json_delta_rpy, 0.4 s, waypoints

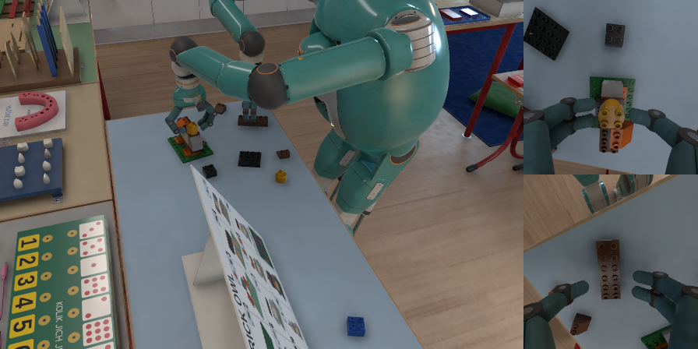R 296 -130 38, 1 -1 -100, 36 93 0, 56, tips 0 -37 135, 12 36 136, -12 35 136. L 499 -29 83, -1 0 -100, 98 18 -1, 41, tips 0 31 129, 12 -26 131, -12 -27 131. Base. Camera 664 995 804, -26 -71 -65, -95 32 3

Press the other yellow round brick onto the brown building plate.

{"right": {"position": {"x": -0.3, "y": 0.0, "z": -0.5}, "rotation": {"roll": 0.0, "pitch": 0.1, "yaw": 0.0}, "thumb": {"thumb_x": 0.0, "thumb_y": 0.1, "thumb_z": 0.0}, "index": {"index_x": 0.0, "index_y": -0.1, "index_z": -0.4}, "middle": {"middle_x": 0.0, "middle_y": 0.3, "middle_z": 0.1}}, "left": {"position": {"x": 0.1, "y": 0.2, "z": 33.2}, "rotation": {"roll": 0.3, "pitch": -0.4, "yaw": 0.0}, "grip": 0.35, "thumb": {"thumb_x": 0.0, "thumb_y": 0.3, "thumb_z": 0.4}, "index": {"index_x": 0.0, "index_y": -4.3, "index_z": -0.1}, "middle": {"middle_x": 0.0, "middle_y": -3.1, "middle_z": -0.1}}}
